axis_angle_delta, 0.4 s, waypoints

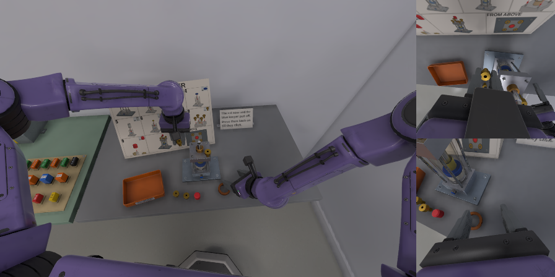R 434 -58 55, 52 45 -73, 66 -76 1, 65. L 512 156 165, 0 0 -100, 11 -99 0, 22. Base. Head 6 51. Camera 125 8 680, 62 6 -78, 10 -99 0

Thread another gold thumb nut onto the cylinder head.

right position: 0.0 0.0 0.0
left position: -0.1 -2.7 4.4; rotation: 0.00 0.00 1.00 50.2; gripper: 0.0
base: 0.0 0.0 0.0
